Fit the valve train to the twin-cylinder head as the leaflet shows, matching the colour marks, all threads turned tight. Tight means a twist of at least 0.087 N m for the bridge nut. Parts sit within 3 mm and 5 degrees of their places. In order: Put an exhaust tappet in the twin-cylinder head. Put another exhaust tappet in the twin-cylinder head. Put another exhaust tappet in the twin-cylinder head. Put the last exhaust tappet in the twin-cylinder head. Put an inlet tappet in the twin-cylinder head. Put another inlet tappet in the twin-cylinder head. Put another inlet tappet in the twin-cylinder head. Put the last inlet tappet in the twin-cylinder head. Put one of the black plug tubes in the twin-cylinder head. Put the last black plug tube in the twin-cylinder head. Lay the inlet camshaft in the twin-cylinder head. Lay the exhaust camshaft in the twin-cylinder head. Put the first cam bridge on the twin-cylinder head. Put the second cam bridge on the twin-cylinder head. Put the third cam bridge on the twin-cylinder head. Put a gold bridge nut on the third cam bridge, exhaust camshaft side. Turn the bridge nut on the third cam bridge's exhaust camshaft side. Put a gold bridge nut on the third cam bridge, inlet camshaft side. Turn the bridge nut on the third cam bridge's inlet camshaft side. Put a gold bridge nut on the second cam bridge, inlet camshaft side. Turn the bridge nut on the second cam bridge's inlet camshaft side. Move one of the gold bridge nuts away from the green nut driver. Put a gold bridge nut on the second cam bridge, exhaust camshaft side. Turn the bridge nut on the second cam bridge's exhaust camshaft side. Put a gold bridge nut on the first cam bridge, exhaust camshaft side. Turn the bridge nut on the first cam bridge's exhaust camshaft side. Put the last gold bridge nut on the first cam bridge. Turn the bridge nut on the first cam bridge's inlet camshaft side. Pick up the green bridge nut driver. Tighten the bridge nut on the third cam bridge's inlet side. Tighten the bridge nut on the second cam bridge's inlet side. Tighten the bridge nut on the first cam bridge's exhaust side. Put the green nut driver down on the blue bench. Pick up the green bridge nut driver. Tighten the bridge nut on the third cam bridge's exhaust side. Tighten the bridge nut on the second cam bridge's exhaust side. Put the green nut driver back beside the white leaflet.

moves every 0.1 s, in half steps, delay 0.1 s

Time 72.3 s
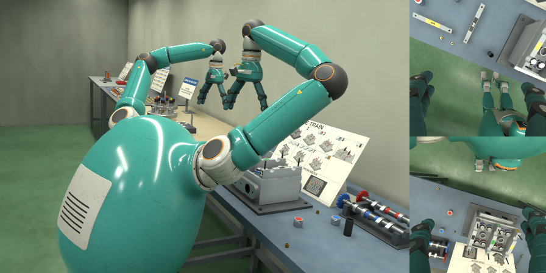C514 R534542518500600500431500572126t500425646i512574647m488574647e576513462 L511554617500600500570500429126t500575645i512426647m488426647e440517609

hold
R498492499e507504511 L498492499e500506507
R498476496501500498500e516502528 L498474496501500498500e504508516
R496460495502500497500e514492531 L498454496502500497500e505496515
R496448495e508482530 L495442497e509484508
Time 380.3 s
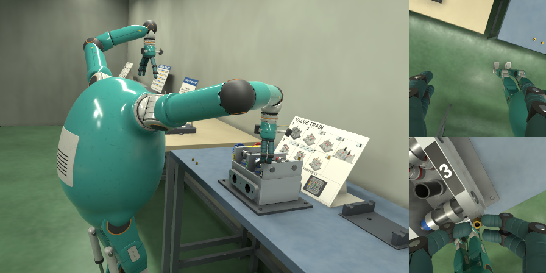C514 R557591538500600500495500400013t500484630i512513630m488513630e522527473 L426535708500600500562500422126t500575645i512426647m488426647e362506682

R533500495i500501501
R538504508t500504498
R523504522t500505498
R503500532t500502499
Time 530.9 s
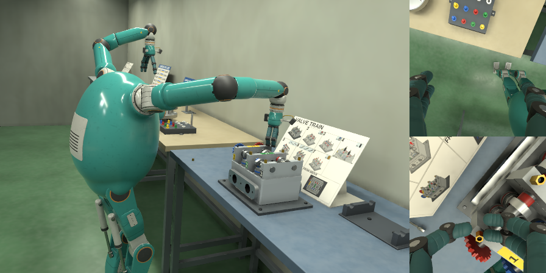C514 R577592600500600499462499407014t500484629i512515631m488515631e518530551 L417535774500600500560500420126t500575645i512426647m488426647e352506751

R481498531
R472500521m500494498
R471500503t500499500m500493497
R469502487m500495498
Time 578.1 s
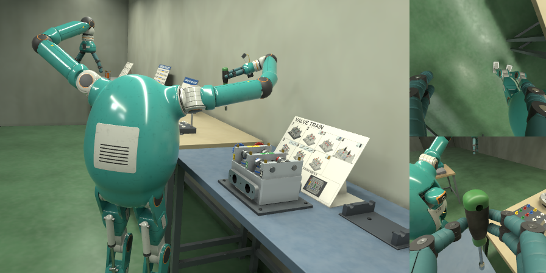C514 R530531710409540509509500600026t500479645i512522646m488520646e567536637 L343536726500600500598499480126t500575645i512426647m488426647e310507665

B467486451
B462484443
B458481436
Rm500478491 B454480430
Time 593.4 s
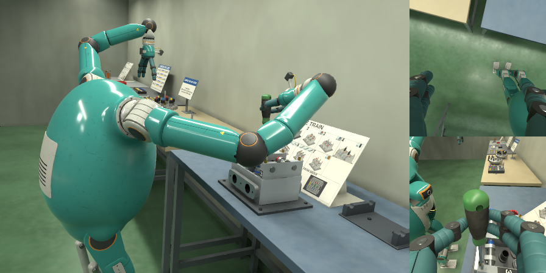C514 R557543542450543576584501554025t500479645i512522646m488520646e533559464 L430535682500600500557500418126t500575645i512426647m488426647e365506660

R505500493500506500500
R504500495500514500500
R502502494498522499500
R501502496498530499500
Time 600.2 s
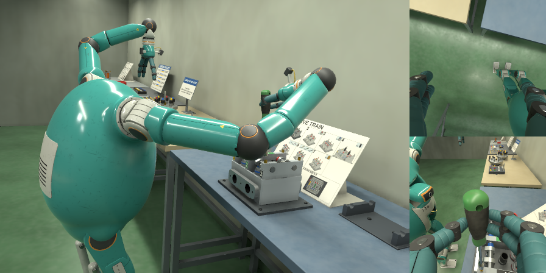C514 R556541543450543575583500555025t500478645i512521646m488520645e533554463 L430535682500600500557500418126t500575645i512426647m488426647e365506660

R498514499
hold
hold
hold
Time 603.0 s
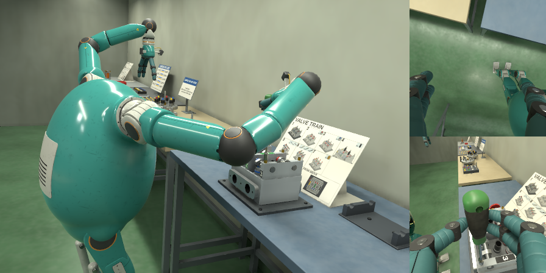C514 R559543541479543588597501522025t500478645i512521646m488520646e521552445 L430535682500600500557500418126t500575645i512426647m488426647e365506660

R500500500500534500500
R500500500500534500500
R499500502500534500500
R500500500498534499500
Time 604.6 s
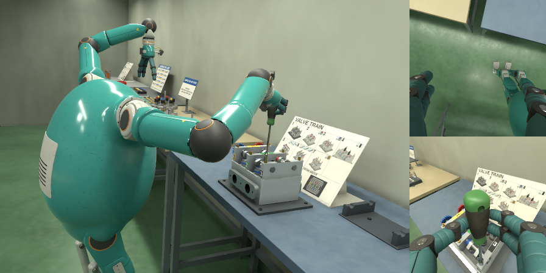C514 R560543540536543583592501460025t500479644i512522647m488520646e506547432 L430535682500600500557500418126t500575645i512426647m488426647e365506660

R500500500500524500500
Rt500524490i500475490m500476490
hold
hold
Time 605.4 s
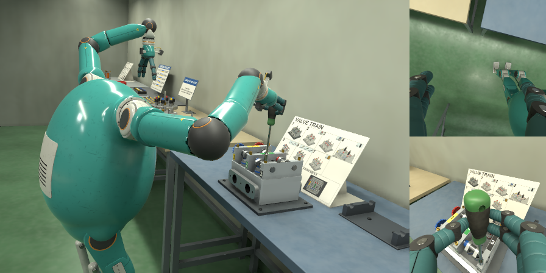C514 R560543540545542579587500450025t500480644i512523647m488521646e505547431 L430535682500600500557500418126t500575645i512426647m488426647e365506660

R494496493505490498500
R498492499503496499500
R500488500
R500486500
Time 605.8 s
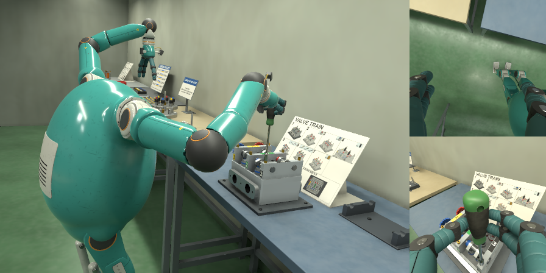C514 R559543538540539583590501456025t500479645i512522647m488520646e505552430 L430535681500600500557500418126t500575645i512426647m488426647e365506660

R497484501
Rt500527488i500477490m500479491
hold
hold
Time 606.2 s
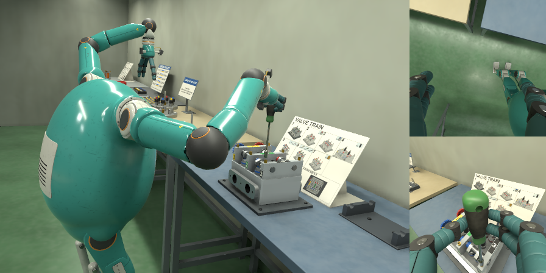C514 R558540538541538583590500456025t500478645i512521646m488519646e505551430 L430535682500600500557500418126t500575645i512426647m488426647e365506660

hold
R500500500
R499498502500498500500
R499490508500488500500
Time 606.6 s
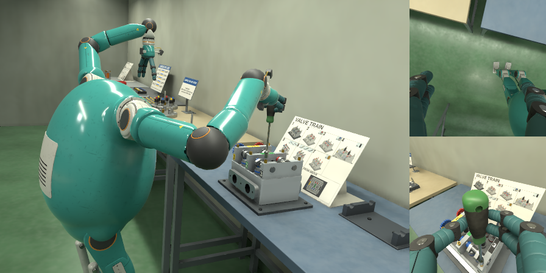C514 R559541538541538583590500456025t500478645i512521646m488519645e505551430 L430535682500600500557500418126t500575645i512426647m488426647e365506660

R495486518497476501500
R492488527497462501500
R490492532497456501500
R492494527500462500500
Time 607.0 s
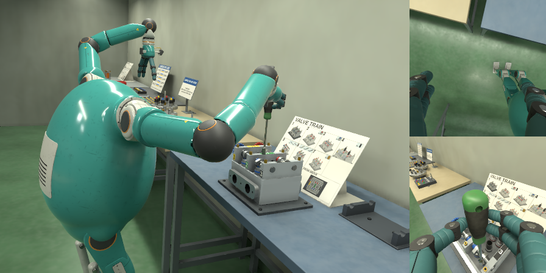C514 R557539543521540589597501477025t500478645i512521646m488519645e508547433 L430535682500600500557500418126t500575645i512426647m488426647e365506660

R492496521500470500500
R493498519500472500500e515460521
R493496519498472499500e514456520
R494496515500474500500e525484525
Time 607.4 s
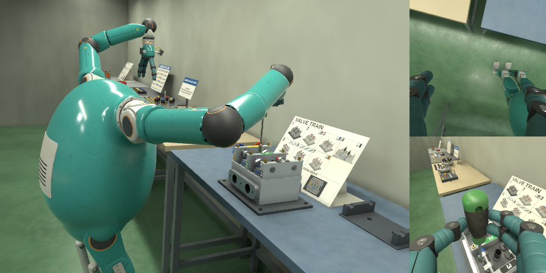C514 R555538548499541591600501501025t500478645i512521646m488519645e512540438 L430535681500600500557500418126t500575645i512426647m488426647e365506660

R494496517500474500500e541526533 Le500500500
R493502519498472499500e557552548
R491500522498470499500e558550557
R490500526498466499500m500480492
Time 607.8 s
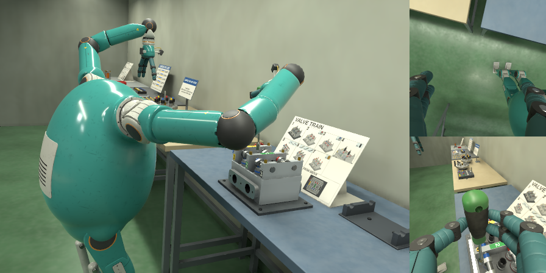C514 R552538553480541589598500522025t500478645i512521646m488519645e521543445 L430535681500600500557500418126t500575645i512426647m488426647e365506660

R485502533498454499500
R482504540498444499500
R482504542498444499500
R483504534498450499500
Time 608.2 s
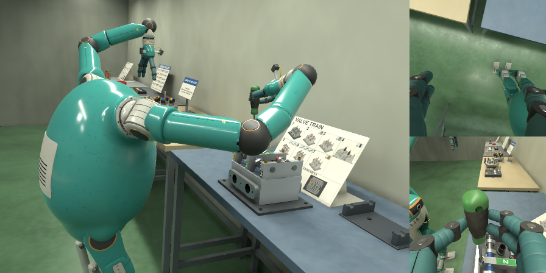C514 R548538560450543575583500556025t500478645i512521646m488519645e534551465 L430535682500600500557500418126t500575645i512426647m488426647e365506660

R484504524499462497500
R490502515499474497500
R495500507
hold
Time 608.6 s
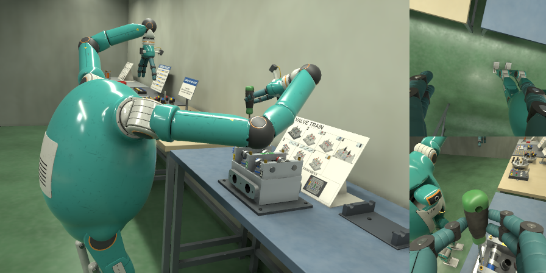C514 R545539565432544559566500575025t500478645i512521646m488519645e540552483 L430535682500600500557500418126t500575645i512426647m488426647e365506660

hold
hold
R500496500498500499500
R501492498495500496500
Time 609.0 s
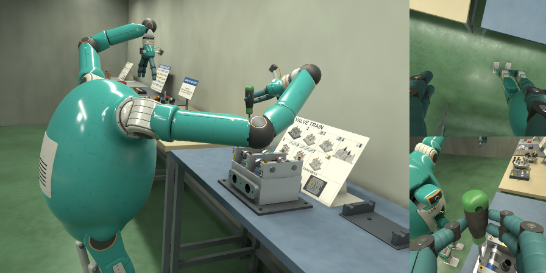C514 R545539565433544559566500575025t500478645i512521646m488519645e540552483 L430535682500600500557500418126t500575645i512426647m488426647e365506660

R501500498496500494500
R501510498495500496500
R501510498
hold
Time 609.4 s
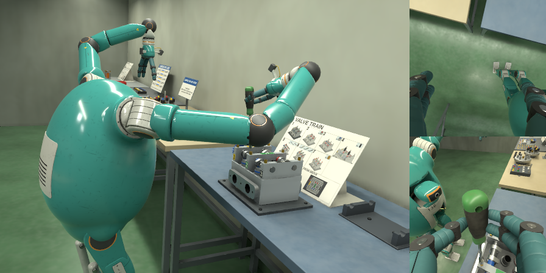C514 R545540564434548557566501575025t500478645i512521646m488519645e540550484 L430535682500600500557500418126t500575645i512426647m488426647e365506660

hold
hold
R499506502
R499514502
R499514502
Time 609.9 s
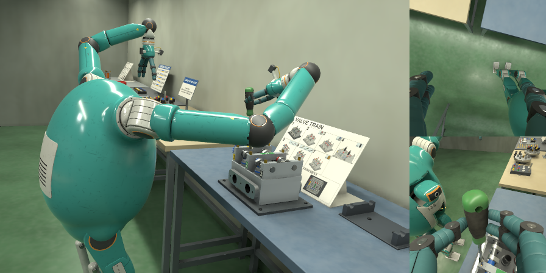C514 R545541565434548557566501575025t500478645i512521646m488519645e540551484 L430535682500600500557500418126t500575645i512426647m488426647e365506660

R500508500
R500504500
hold
Rm500481493
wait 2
R500502500
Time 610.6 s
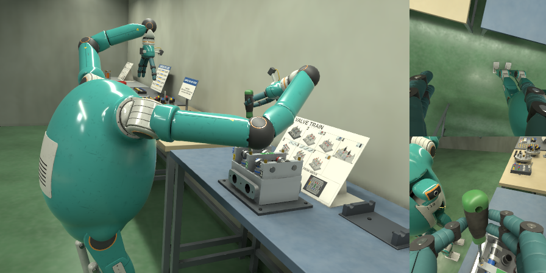C514 R545543565434548557566501575025t500478645i512521646m488519646e540552483 L430535682500600500557500418126t500575645i512426647m488426647e365506660

R500504500
hold
R500502500
R503502499
R503502497
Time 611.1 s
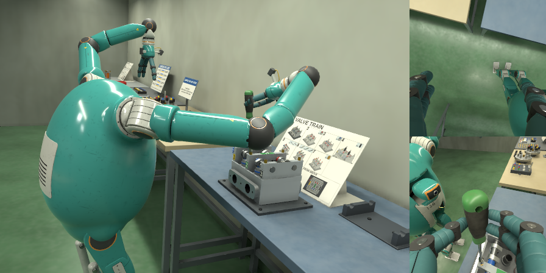C514 R545543565434548557566501575025t500478645i512521646m488519646e540553483 L430535682500600500557500418126t500575645i512426647m488426647e365506660

R504502495
R506502496
R506502496
R507500494499502497500
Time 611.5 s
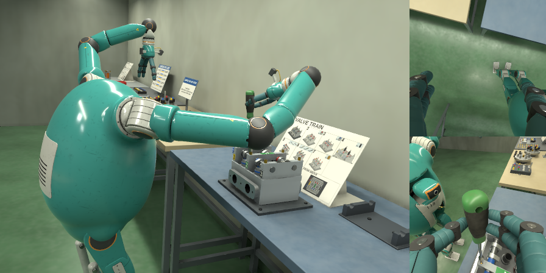C514 R546543564434548558566501575025t500478645i512521646m488519646e540552483 L430535682500600500557500418126t500575645i512426647m488426647e365506660

R507500494499508497500
R503502497500518500500
R501502498500528500500
R501500498500532500500
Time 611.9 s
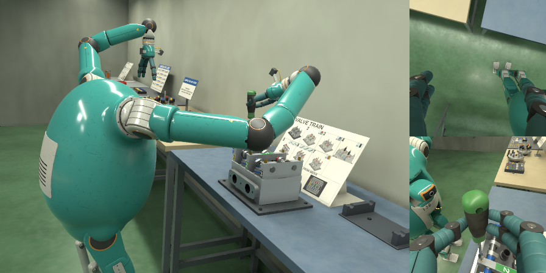C514 R547543563440548563573501569025t500478645i512521646m488519646e539553479 L430535682500600500557500418126t500575645i512426647m488426647e365506660

R501500498500534500500
R500500500500536500500
R500500500500536500500
R500498500500536500500
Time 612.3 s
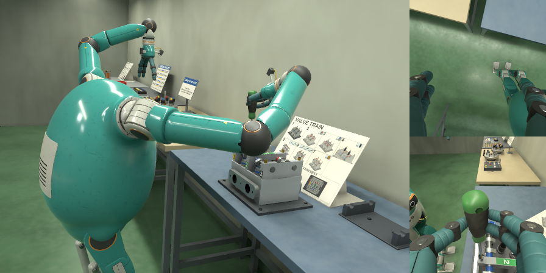C514 R547543564458548577588501547025t500478645i512521646m488519646e535552467 L430535682500600500557500418126t500575645i512426647m488426647e365506660

R500500500500534500500
R500500500501534498500
R500500500501536498500
R500498500500536500500
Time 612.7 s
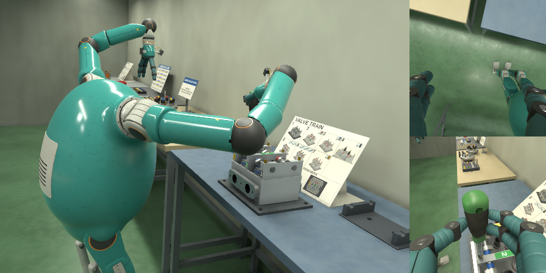C514 R548543564481548585598501522025t500478645i512521646m488519646e529549456 L430535682500600500557500418126t500575645i512426647m488426647e365506660

R500500500500534500500
R500502500500534500500
R500502500500536500500
R500502500500536500500
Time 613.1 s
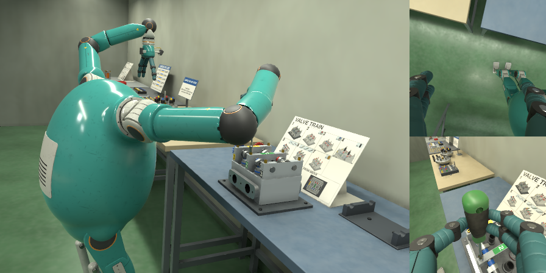C514 R548543564503548588600501496025t500478645i512521646m488519646e522540447 L430535682500600500557500418126t500575645i512426647m488426647e365506660

R500502500498536499500
R500502500498536499500
R501502498500536500500
R501502498500536500500
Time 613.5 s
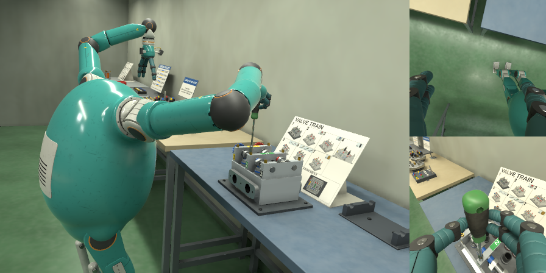C514 R549543564526548584595500470025t500478645i512521646m488519646e516531444 L430535682500600500557500418126t500575645i512426647m488426647e365506660

R501502498500538500500
R503500499500536500500
R500500500500498500500
R500500500
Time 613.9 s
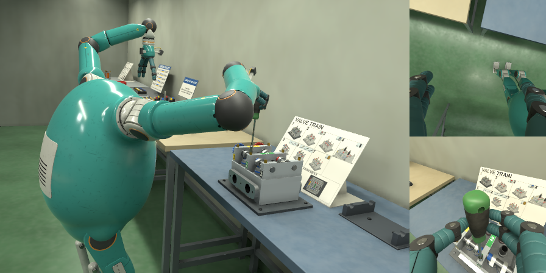C514 R549543564543548576587500451025t500479644i512522647m488520646e519532447 L430535682500600500557500418126t500575645i512426647m488426647e365506660

hold
hold
hold
R500502500500518500500
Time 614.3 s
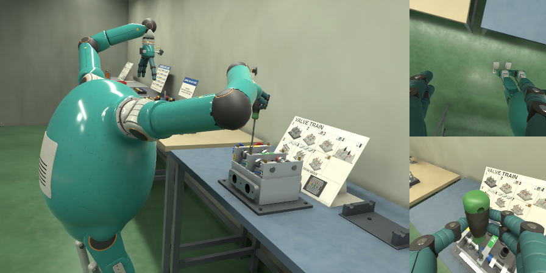C514 R549543564538548579590500456025t500479644i512522646m488520646e517531445 L430535682500600500557500418126t500575645i512426647m488426647e365506660

R500500500500530500500
R502500501500522500500
R503500499500510500500
R501500498
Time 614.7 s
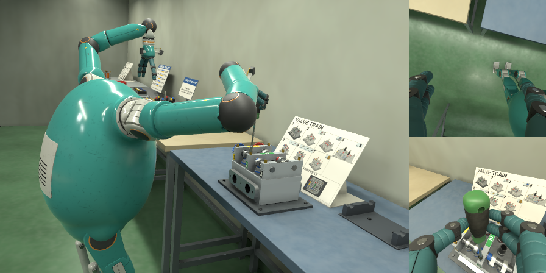C514 R549543564549548573583500444025t500479644i512522647m488520647e521533449 L430535682500600500557500418126t500575645i512426647m488426647e365506660

hold
hold
R502500501500504500500
R499500497500500500500
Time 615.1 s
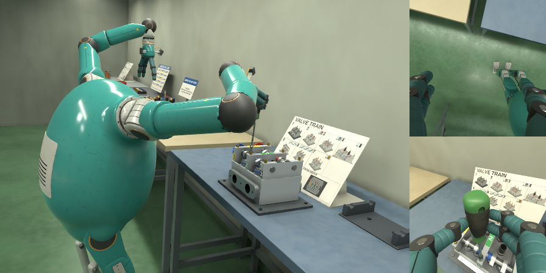C514 R549543564549548573583500444025t500479644i512522647m488520647e521533449 L430535682500600500557500418126t500575645i512426647m488426647e365506660

R497500492503494499500
R494500489506488496500
R493500491506486496500
R494498493503490497500
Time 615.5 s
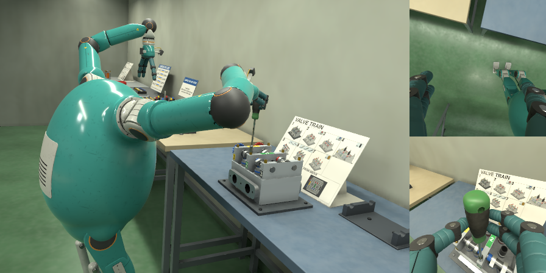C514 R548543563545545577586500450025t500479644i512522647m488520646e516530444 L430535682500600500557500418126t500575645i512426647m488426647e365506660

R499494497
R500492500
R499488502
hold
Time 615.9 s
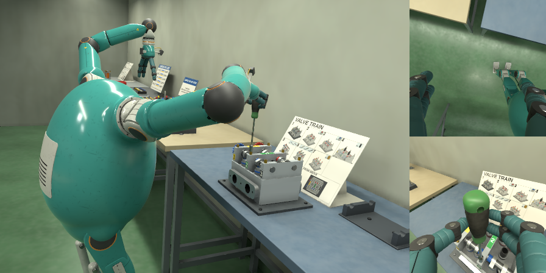C514 R548542562543544579588500452025t500479644i512522646m488520646e513527442 L430535682500600500557500418126t500575645i512426647m488426647e365506660

hold
R500498500500498500500
R500492506500488500500
R497486514499478502500
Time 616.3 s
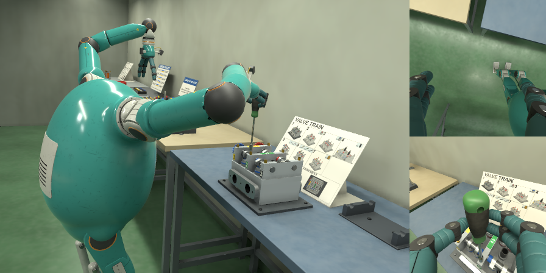C514 R547541562542544580589500454025t500479644i512522646m488520646e513527442 L430535682500600500557500418126t500575645i512426647m488426647e365506660

R494488521497466501500
R492492527497454501500
R491494533497446501500
R490496537498442499500
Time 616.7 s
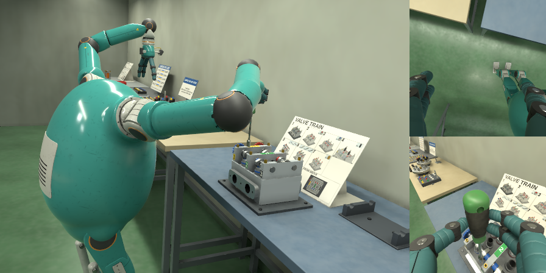C514 R546539568517545587598501481025t500479644i512522646m488520646e518532445 L430535682500600500557500418126t500575645i512426647m488426647e365506660

R487496540498438499500
R485498539498438499500
R482500540498438499500
R483500538498438499500
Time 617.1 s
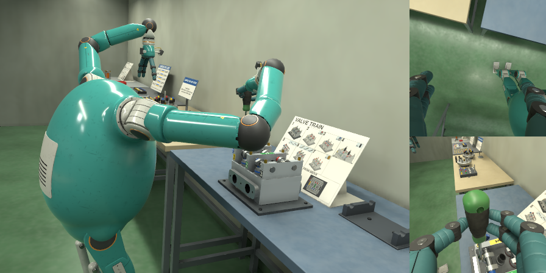C514 R542538576476546585596501527025t500479645i512522646m488520646e533548463 L430535682500600500557500418126t500575645i512426647m488426647e365506660

R482500536498438499500
R482504536496440499500
R483506534496444499500
R485504528498452499500
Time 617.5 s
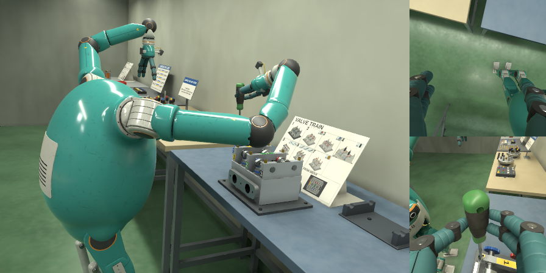C514 R537539584440548564574501567025t500479645i512522646m488520646e541552488 L430535682500600500557500418126t500575645i512426647m488426647e365506660

R489504522499462497500
R492502514499474497500
R495502507500486500500
R497500501500496500500
